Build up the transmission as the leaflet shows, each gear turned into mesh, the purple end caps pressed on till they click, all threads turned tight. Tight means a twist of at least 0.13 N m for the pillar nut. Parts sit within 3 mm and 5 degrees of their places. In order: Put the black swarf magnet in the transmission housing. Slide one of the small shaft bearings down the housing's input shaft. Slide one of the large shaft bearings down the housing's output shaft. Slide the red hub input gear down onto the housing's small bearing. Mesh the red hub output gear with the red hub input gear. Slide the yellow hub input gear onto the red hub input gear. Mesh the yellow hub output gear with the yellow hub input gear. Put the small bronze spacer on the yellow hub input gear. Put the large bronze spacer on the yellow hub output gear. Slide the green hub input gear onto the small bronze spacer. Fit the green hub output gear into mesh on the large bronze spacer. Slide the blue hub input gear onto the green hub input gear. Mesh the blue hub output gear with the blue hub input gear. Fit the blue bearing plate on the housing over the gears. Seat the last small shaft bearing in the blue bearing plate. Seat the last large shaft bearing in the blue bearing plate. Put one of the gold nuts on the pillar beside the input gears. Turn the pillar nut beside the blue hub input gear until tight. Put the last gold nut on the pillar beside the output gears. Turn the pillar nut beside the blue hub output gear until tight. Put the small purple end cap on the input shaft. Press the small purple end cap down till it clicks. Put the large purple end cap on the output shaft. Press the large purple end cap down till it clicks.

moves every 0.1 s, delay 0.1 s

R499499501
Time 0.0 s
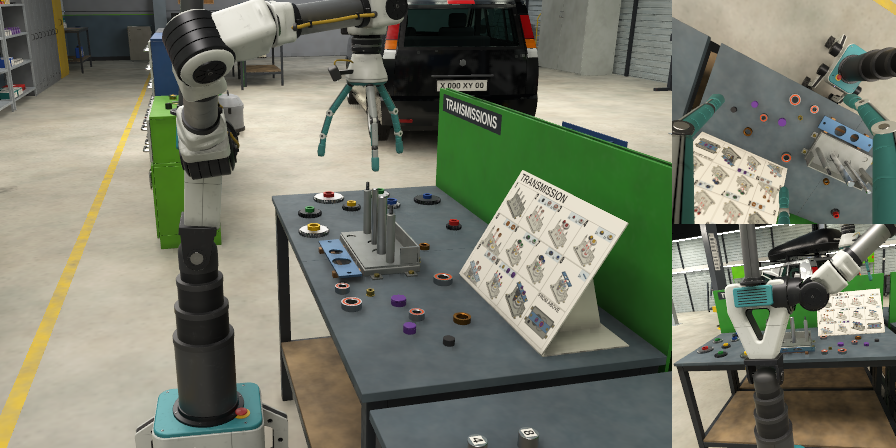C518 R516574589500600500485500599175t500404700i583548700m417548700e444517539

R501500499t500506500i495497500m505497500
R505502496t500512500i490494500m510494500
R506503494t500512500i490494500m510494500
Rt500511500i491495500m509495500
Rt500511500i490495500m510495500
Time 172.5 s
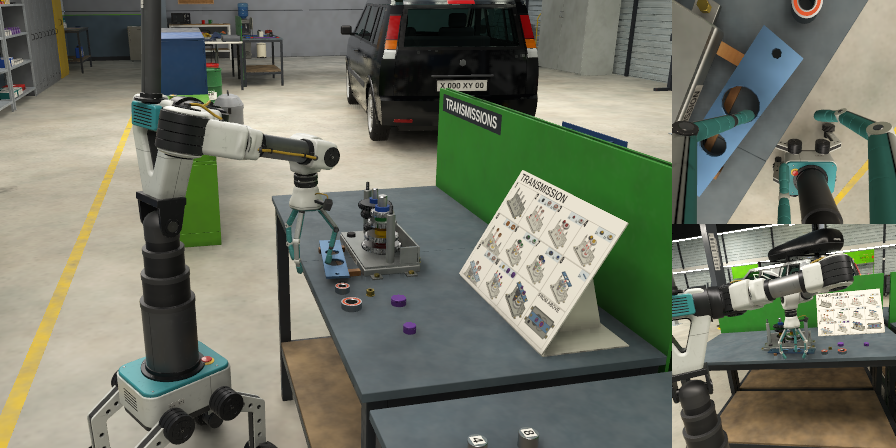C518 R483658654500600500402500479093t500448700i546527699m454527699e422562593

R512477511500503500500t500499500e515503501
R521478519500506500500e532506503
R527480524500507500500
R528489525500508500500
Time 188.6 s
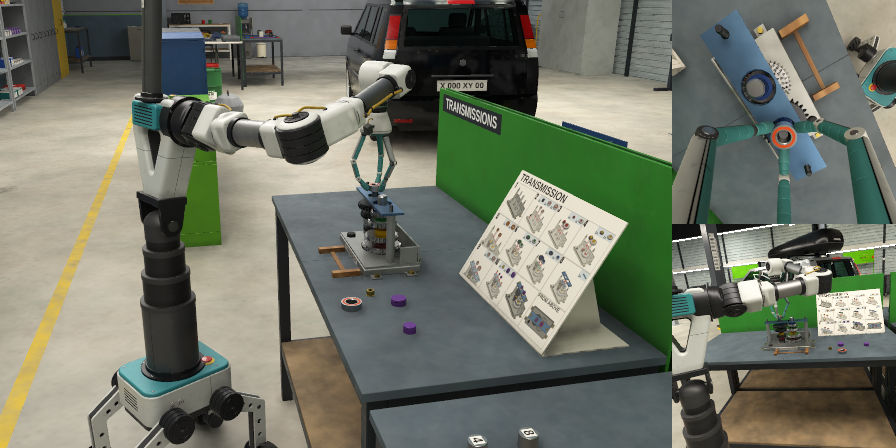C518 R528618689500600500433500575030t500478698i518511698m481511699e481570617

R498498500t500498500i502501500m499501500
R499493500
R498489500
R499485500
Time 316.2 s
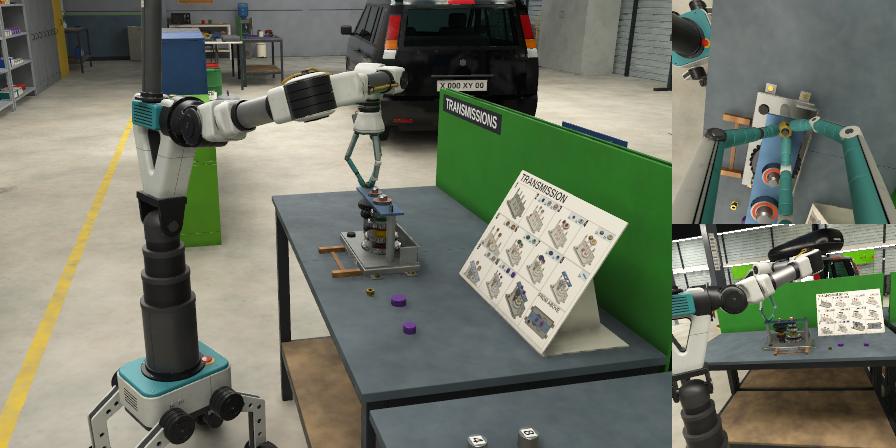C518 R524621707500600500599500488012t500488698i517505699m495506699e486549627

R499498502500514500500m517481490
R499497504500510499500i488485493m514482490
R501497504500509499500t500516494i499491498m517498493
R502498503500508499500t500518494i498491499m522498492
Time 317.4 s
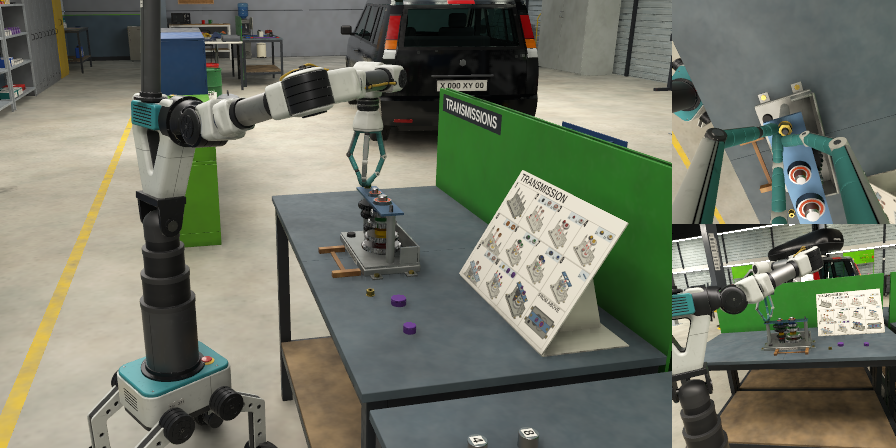C518 R524620707500600500578500437009t500486700i493505695m493494699e485547627

R502501501500524499500t500522492i490485493m527494488
R502501501500524499500
R503500500500524499500m523499491
R503501500500523499500
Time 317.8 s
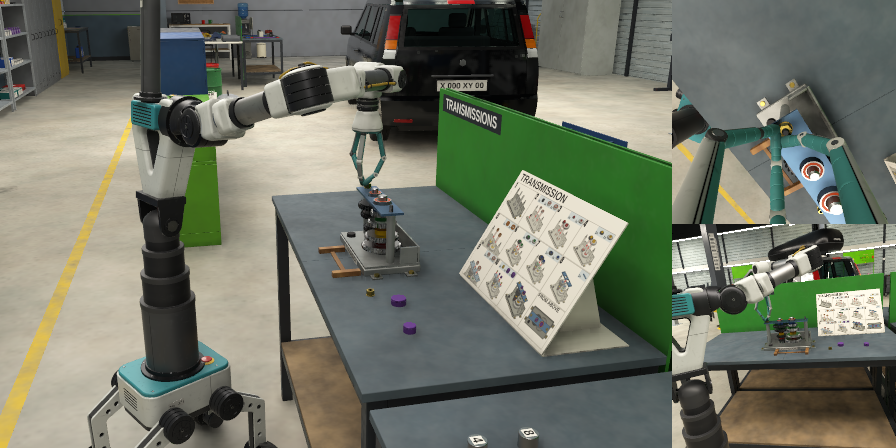C518 R523621707500600500561500421010t500488699i490502694m496490696e485546627

R503501499500523499500t500498501i512499506m502512503
R503501499500523499500t500506498i505495502m510507499
R503501499500524500500t500514494i497490497m519502494
R503501499500524500500t500521492i491486493m527498490
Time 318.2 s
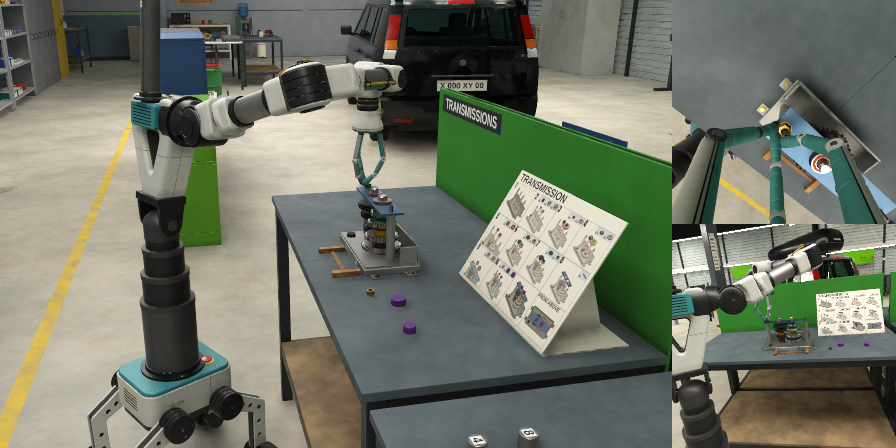C518 R523620707500600500539500408012t500486700i489503695m494490697e484544627

R503501499500523500500
R503501499500516499500
hold
Rt500520492
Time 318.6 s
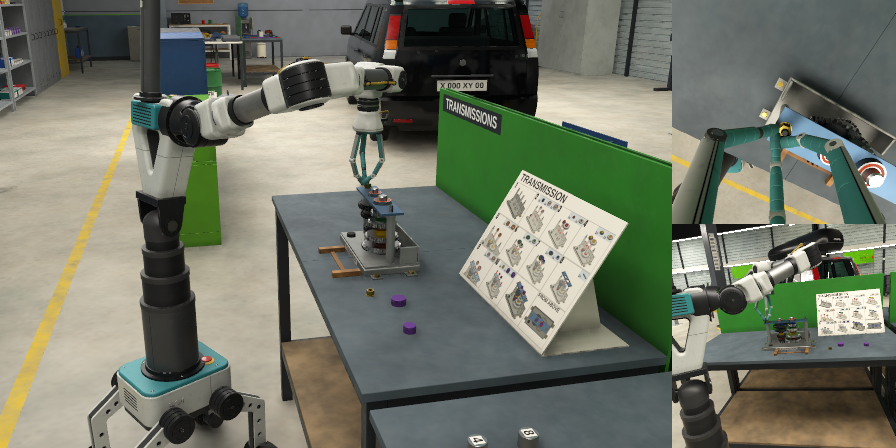C518 R523621708499600500517501402012t500487699i488502694m495489697e484543628

hold
R503500498
hold
Rt500516495i498489497m521502494
Rt500512496i501492499m517504496
Rt500510497i504493501m514506498
Rt500501500i514499505m503512503
R502499498t500504499i508495503m506510501
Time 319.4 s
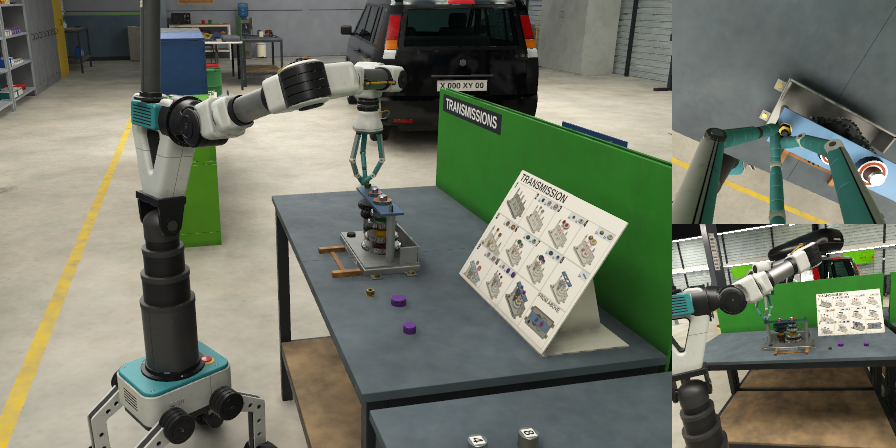C518 R523621708499600501516501401013t500486700i488502694m494490697e484543628

R502498498t500507498i506494502m509509500
R502495498t500507498i506494502m508509500
R502492498
R501490498t500506498i506495502
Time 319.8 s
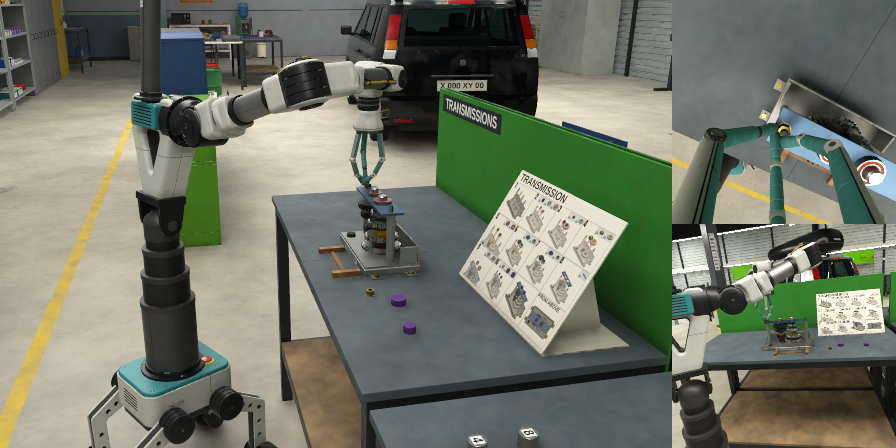C518 R524620708500600501516501401013t500484700i489503696m494490697e484543628

R501488498i504495501
R501489498i505497500
R499492500i500495499m508506499
Ri501496499
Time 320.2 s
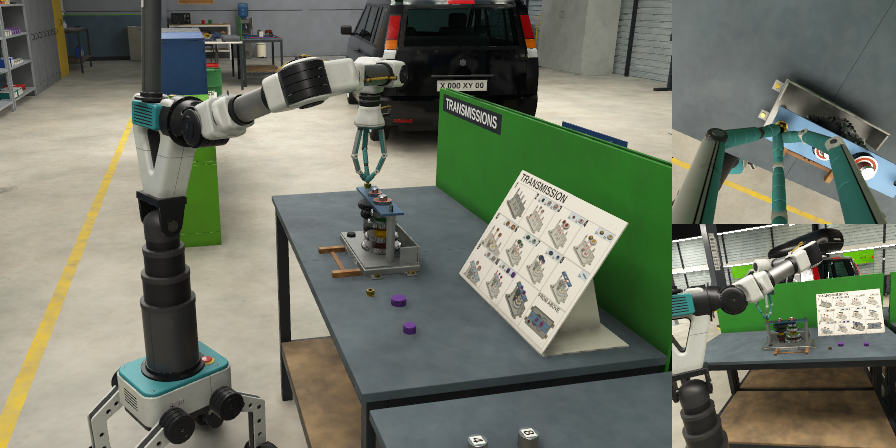C518 R525617707500600500516500401004t500488699i497503699m494494698e483541628

hold
Rt500500501i504498500m502507501
Rt500504500m503506501
Rt500505500i502497500
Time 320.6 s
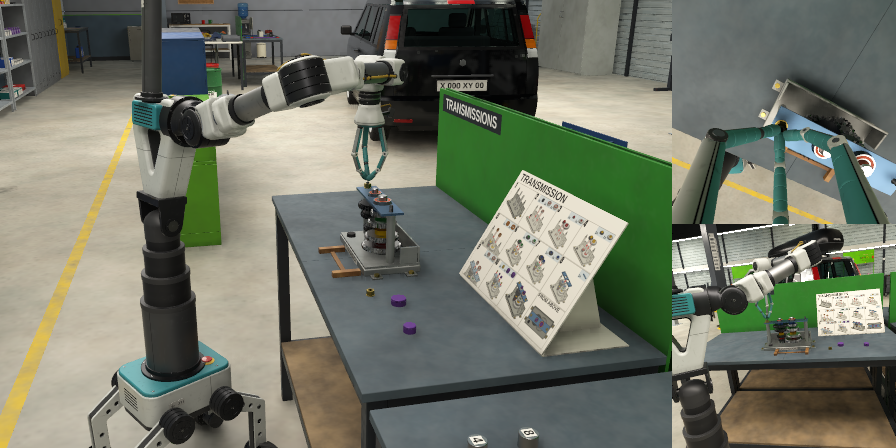C518 R524616707500600500516500401002t500488700i502505700m495498699e483541628

R498498501t500506500
Rt500505500
Rt500503499
Rt500504498i493496497m507497497
hold
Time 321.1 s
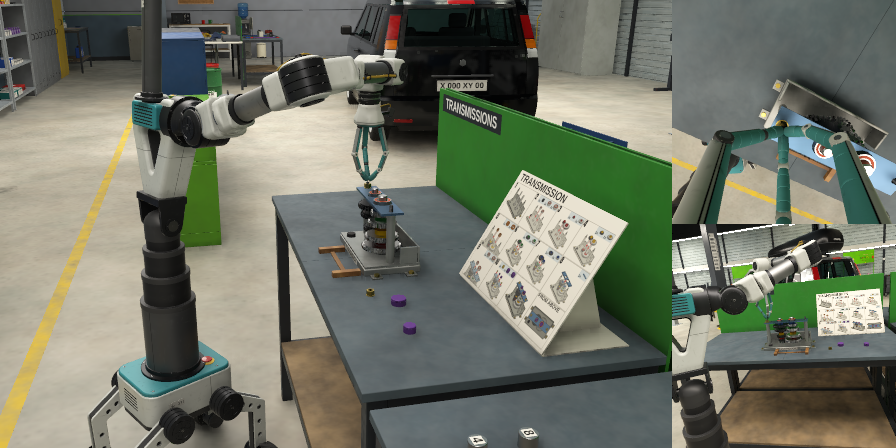C518 R524616707500600500516500401000t500493700i505503701m495502700e483540628

Rm507497498
hold
Rt500503499i495496498m506498498
Rt500498499i500500498m500501498
Rt500491500i508505499m492506499
Rt500488500i513507499m488508499
Rt500490500
Rt500495500m494504500
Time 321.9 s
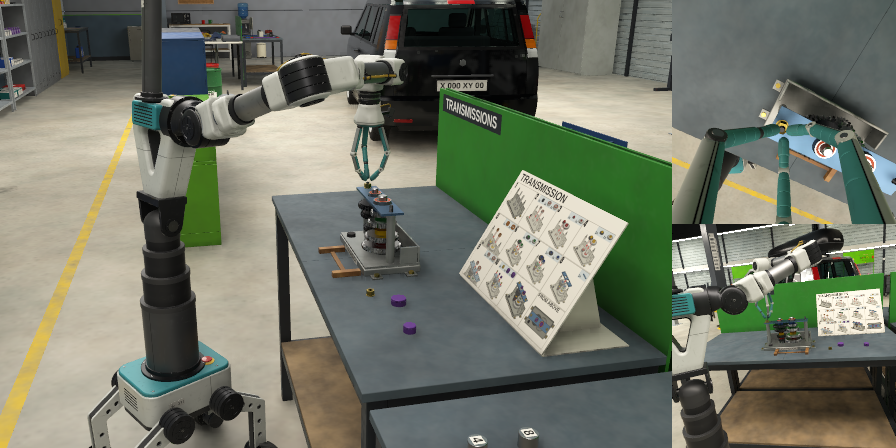C518 R524616707500600500516500401015t500484699i512507699m488507699e483540628

hold
hold
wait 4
R499503500
R499508500
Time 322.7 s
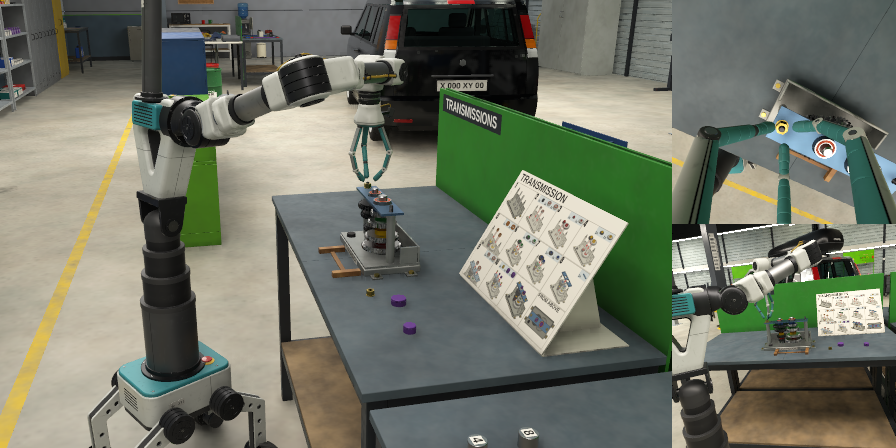C518 R524616707500600500516500401028t500480699i518510699m482510699e483540628

R499513500
R498514500
R498510500
hold
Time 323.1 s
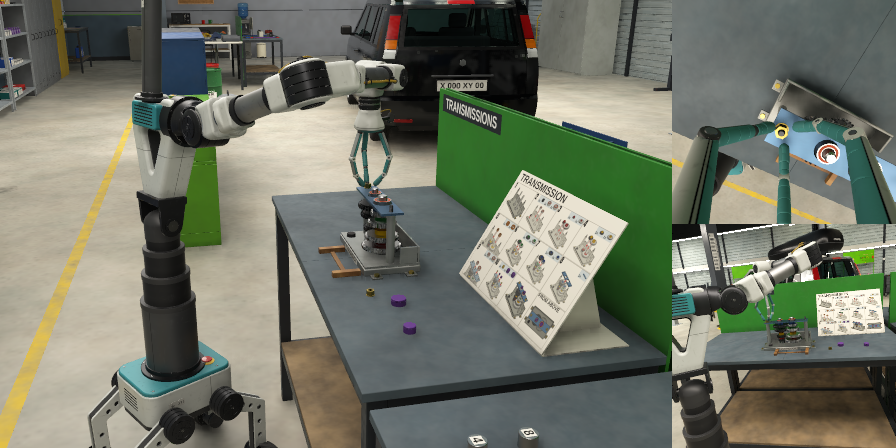C518 R524621707500600500516500401028t500480699i518510699m482510699e484542628

hold
hold
R499499501500481500500t500501500i499500500m501499500
R499499501500462500500t500505499i494497499m505497499
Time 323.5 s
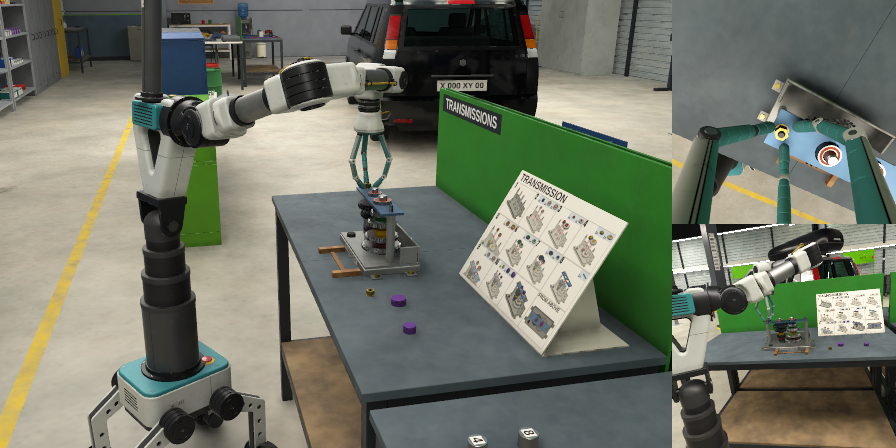C518 R524621707500600500516500401028t500480699i518510699m482510699e484543628

R499499500500446500500t500501500i499500500m501499500
R499498500500441500500
R499498499500439500500m498501501
R498498500500439500500
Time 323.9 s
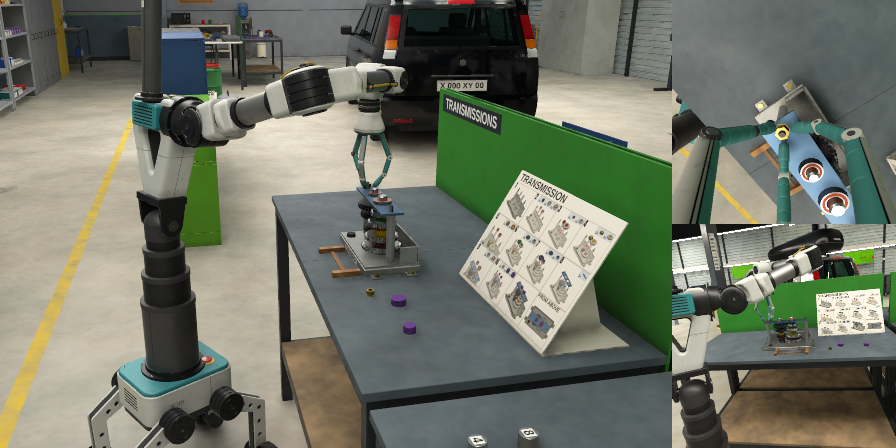C518 R524621707500600500573500432025t500481699i516510699m484509699e485546627

R498499501500439500500
R498499500500439500500t500502500i499499500m502499500
R499499500500438499500t500505500i497498500m504498500
R499499500500441500500m504498500
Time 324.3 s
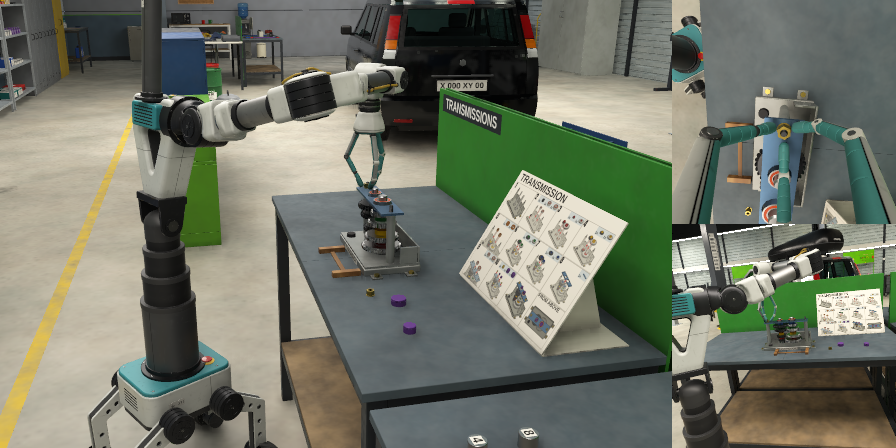C518 R524621707500600500599500486023t500482699i516509699m484509699e486549627

R498499500500458500500t500505500i497498500m504498500
R498498500500477500500t500505500i501500500m504497500
Rt500499500m504497500
R499498500t500499500m504497500
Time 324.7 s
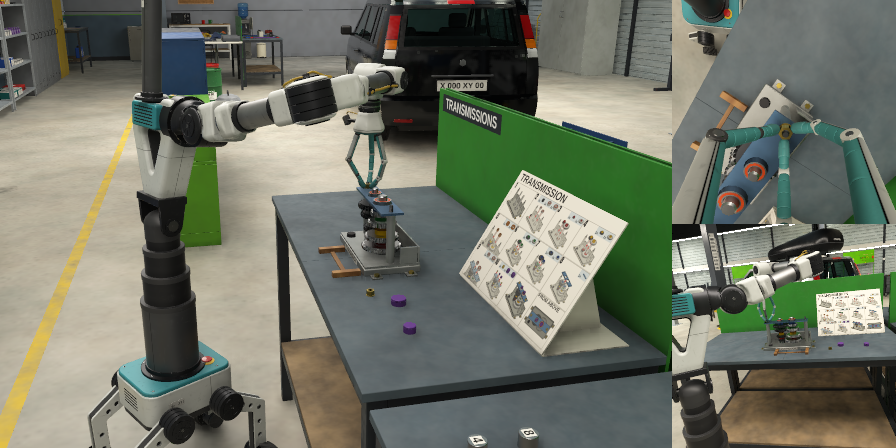C518 R524621707500600500595500531015t500487700i515509700m490506700e486551627

Rm505497500
Rt500507498i493496498m506497497
R498499501500504500500t500511497i488493496m511494495
R498499501500511500500t500511496i488493496m512494494
R499498501500517500500t500512496i486492495m514492494
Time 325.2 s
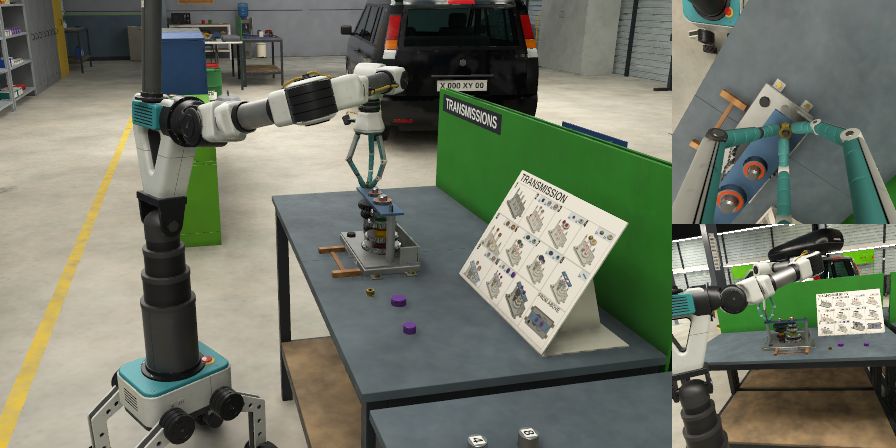C518 R524621707500600500595500531013t500488699i515508699m492505699e486551627

R499498501500521500500t500513495i484491493m516490492
R499498501500523500500t500515494i481491492m518488491
R499498501500523499500t500517494i477491491m520486490
R499498501500523499500t500519493i474491490m521484489
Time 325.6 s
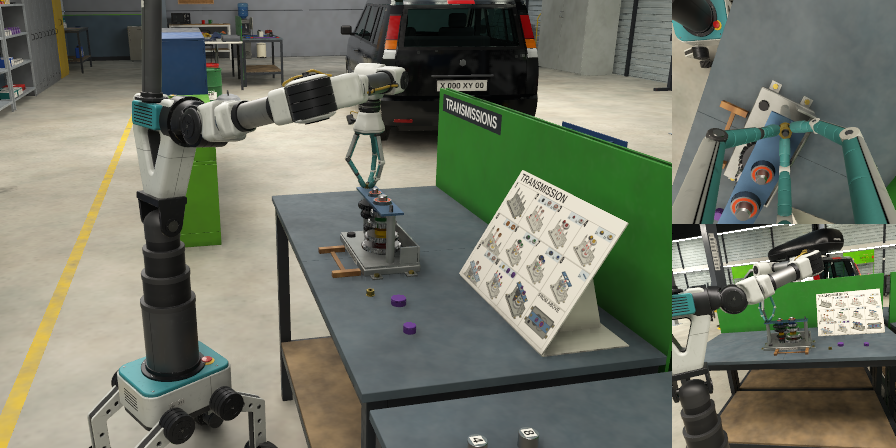C518 R524621707499600500599501510012t500488699i515506699m493505699e486550627

R499498501500523499500i473492490
R499498502500521500500i472494490m519483489
R499498502500517500500i471496490m517482489
R500498502500513500500t500518493i470498490m516480490
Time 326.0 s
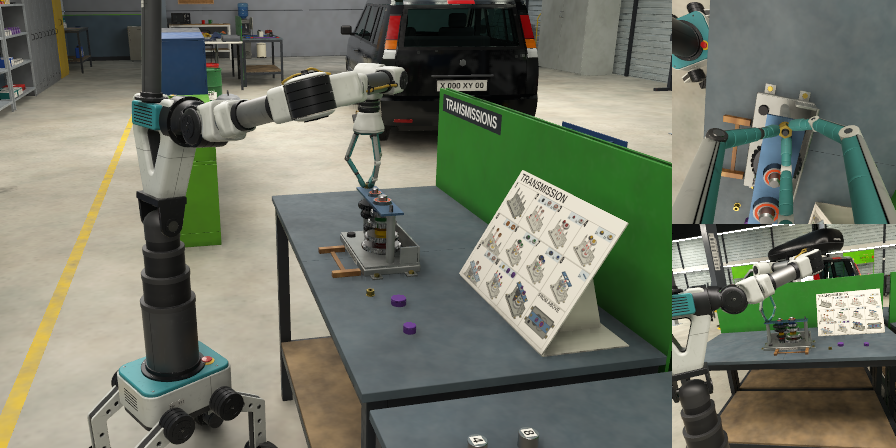C518 R524621707500600500599500483012t500489699i517504699m495507699e486548627

R499499501500498500500
Ri469500489m515477489
hold
Ri468501489m515477489
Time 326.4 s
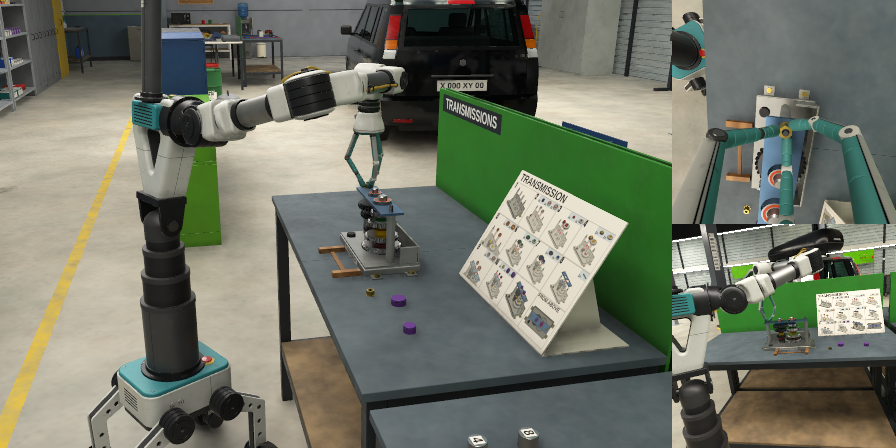C518 R524622707499600499598500481012t500489699i517504699m495508699e486548627

hold
Rt501515495i471502491m511477491
Rt501511497i478503494m508481494
Rt501507498i482502496m508496497
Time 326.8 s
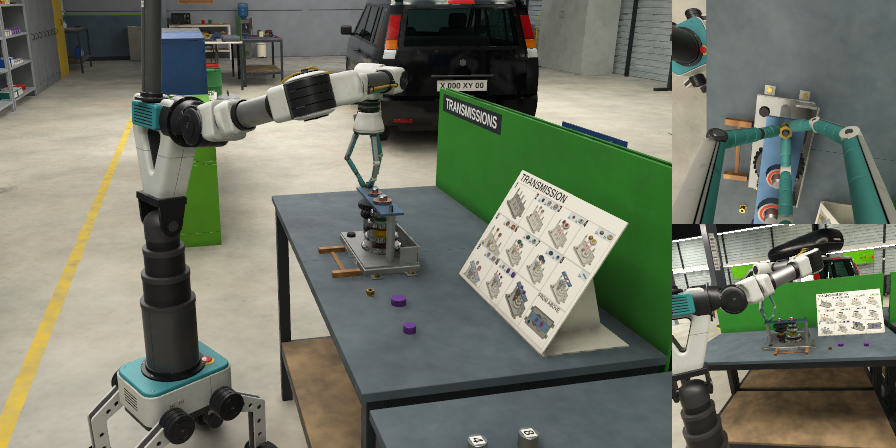C518 R524622707499600500599501483011t500490698i516506699m492499698e486548627

R501499498500501499500t501505499i487500497m508506499
Rt501504499i490500497m507507499
R502497498t501503499i492500498m505507500
R502494498i493500498m504507500
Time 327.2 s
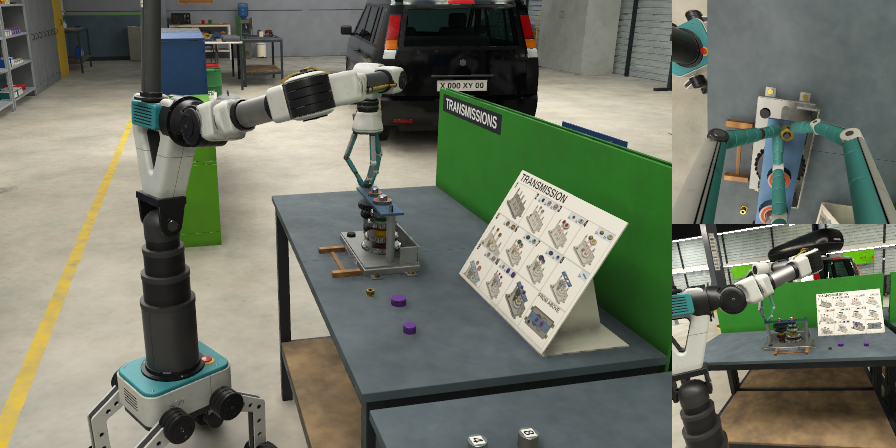C518 R523621708500600500599500483012t500490699i515508699m492495697e486549627

R502491498i494499498
R501489499t500502500i493501499m504506500
R501487501t500503499i497498499m502501499
R500487502t500503499i501499500m501499499
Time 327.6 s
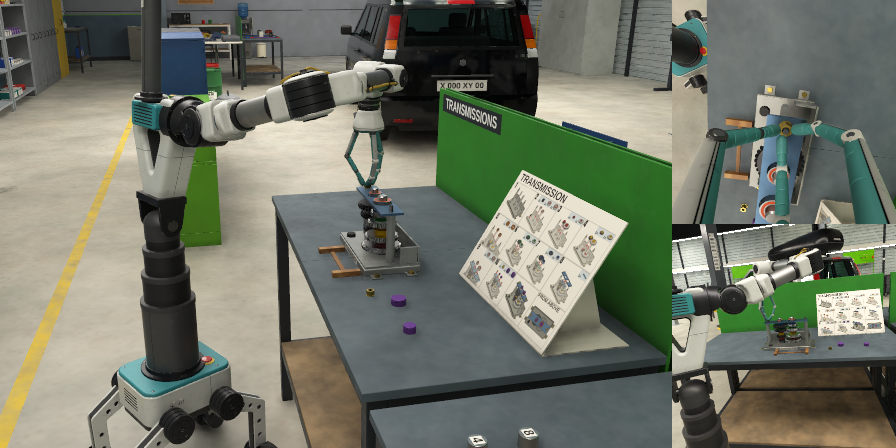C518 R524620707500600500598500482009t500489699i512510698m493502698e485548626

Ri500497500m501501500
R498494501t500501500
Rt500500501i500499501m500502502
Rt500502501i498499501m501500502
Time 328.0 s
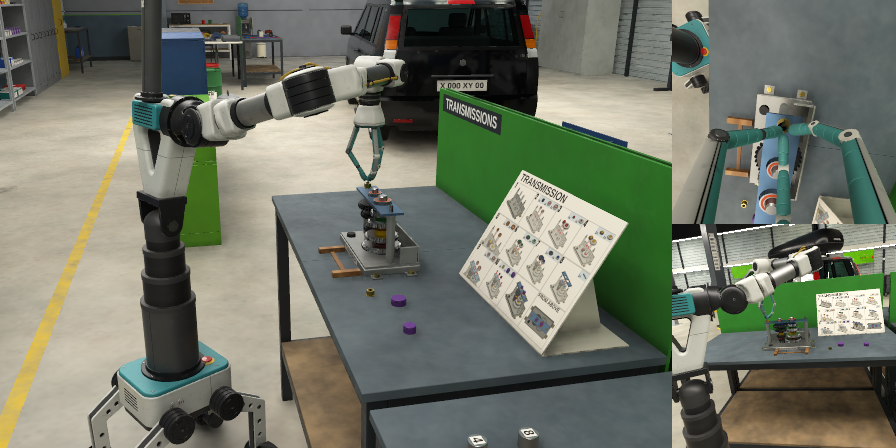C518 R524617707500600500598500482005t500491698i511507698m495503698e485546627

Rt500503501i498498501m502499501
Rt500504500i497498500m503498500
Rt500505500i496498500m503498500
R498498500i496498500
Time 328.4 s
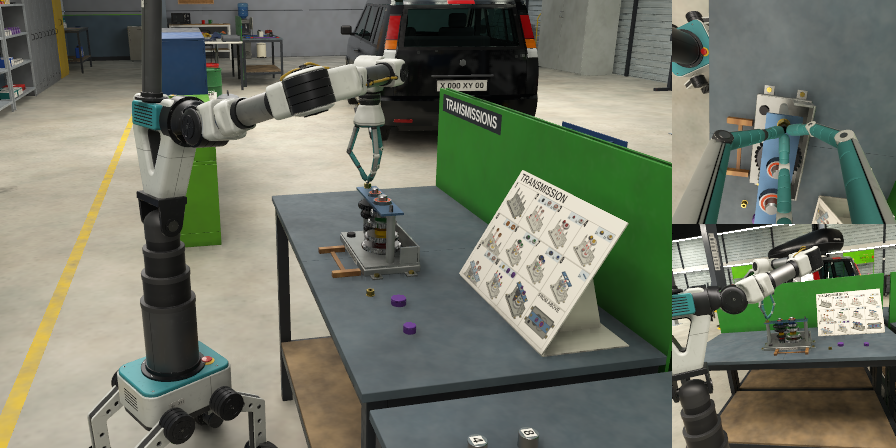C518 R524617707500600500598500482002t500494700i509505699m495503700e485546627

Ri496498500
Ri495497500
Rt500504499i497498499m505496498
R498499500t500506498i496497498m506495497
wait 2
Rt500504498i496498498
Rt500497499i501501499m499500499
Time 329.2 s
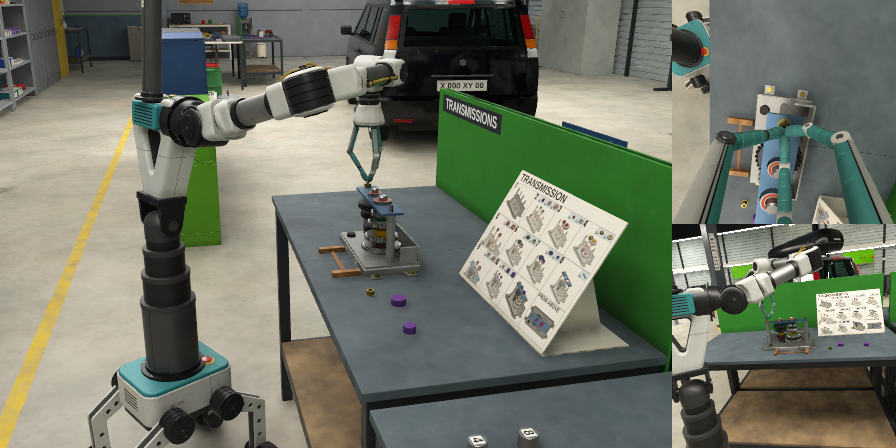C518 R524616707500600500598500482000t500495700i506504700m496504700e485546627

Rt500489499i508505499m491504499
Rt500485500i511506500m487507499
Rm489506500
hold
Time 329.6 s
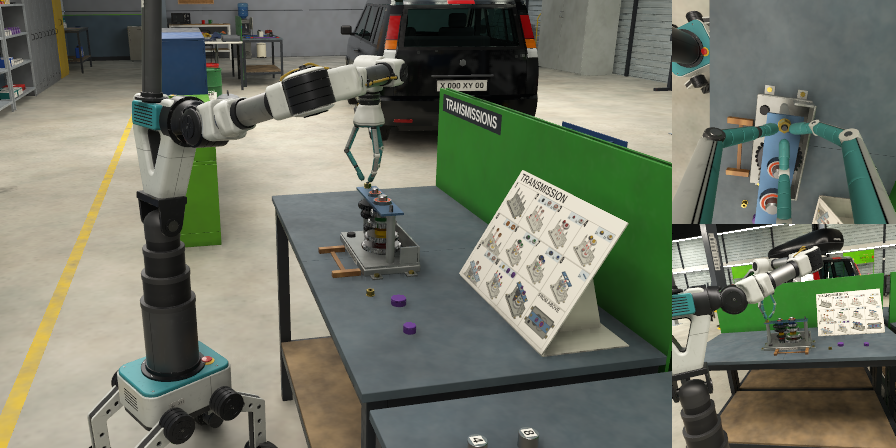C518 R524616707500600500598500482022t500482700i515509699m486509699e485546627

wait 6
R499503500
R499507500
R498512500
R498512500
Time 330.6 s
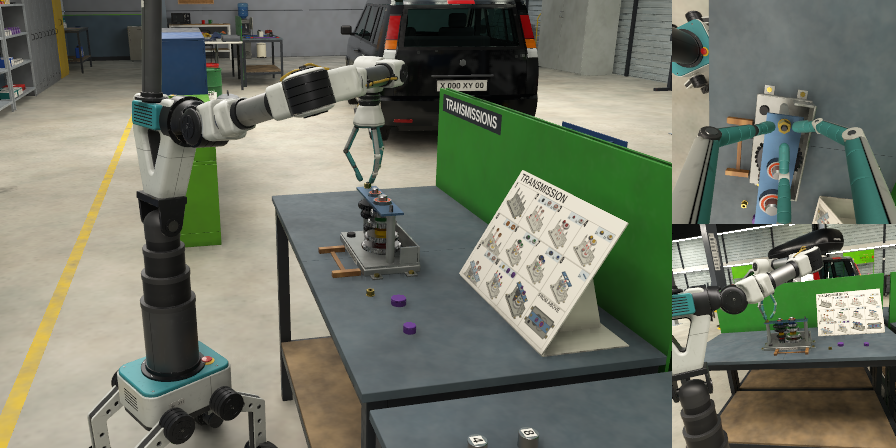C518 R524617707500600500598500482027t500479700i517510699m483510700e485547627

R498509500
hold
hold
hold
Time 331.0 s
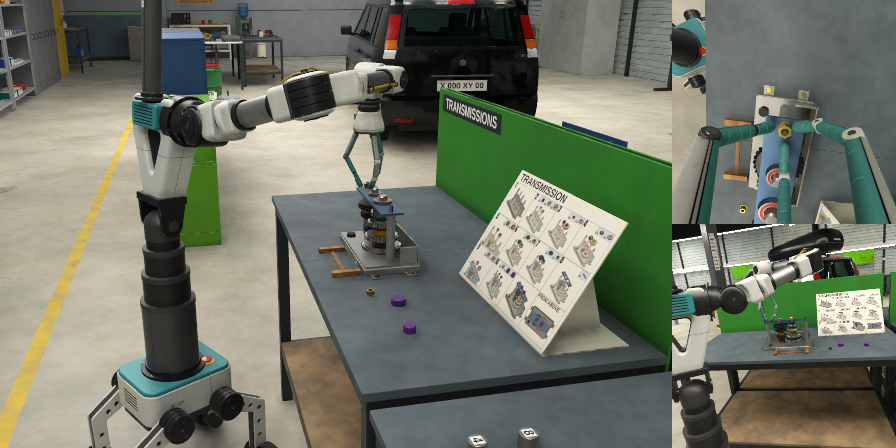C518 R524621707500600500598500482027t500479700i517510699m483510700e486548627

hold
R499498501500486500500t500501500i499500500m500499500
R499498501500472500500t500504500i498499500m502498500
R499499500500460500500t500506500i496498500m504497500
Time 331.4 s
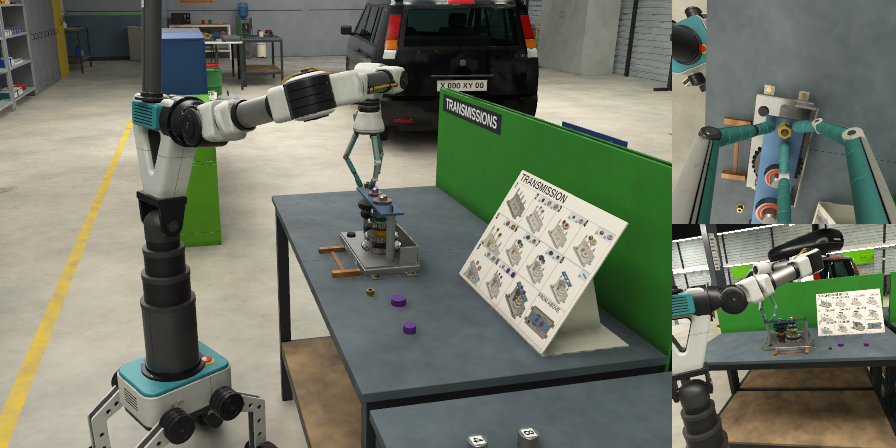C518 R524621707500600500599500489026t500480700i517510699m483510699e486549627

R498499500500459500500t500506500i496498500m504498500
R498499500500470500500t500506500i499500500m504498500
R498499500500483500500t500506500m504498500
Rt500501500m504498500
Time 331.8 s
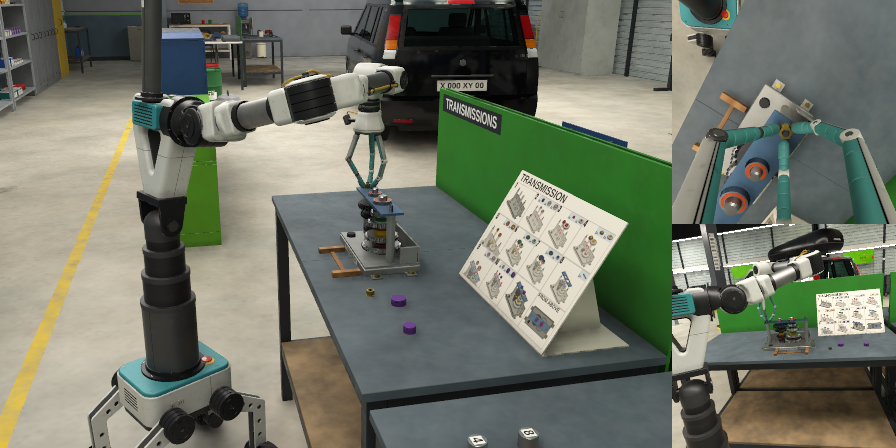C518 R524621707500600500596500530017t500487700i515510700m488507699e486550627

Rt500500499m504498500
Ri500499500m505498500
Rt500505498i496497498m504498498
R499498500500504500500t500513496i486492495m512493495
R498498501500511500500t500519493i478487491m520488490
